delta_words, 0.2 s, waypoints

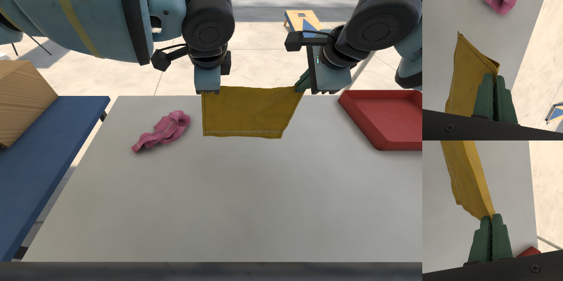R 227 238 379, -1 86 51, -1 -52 86, 3. L -7 237 378, 0 86 52, -1 -52 86, 3. Base. Head 0 50. Camera 529, 0 77 64, 100 0 0

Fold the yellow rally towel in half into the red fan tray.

R up 4 away 4 tipaway 1 open 2 L up 4 away 4 tipaway 1 open 1 B500500500
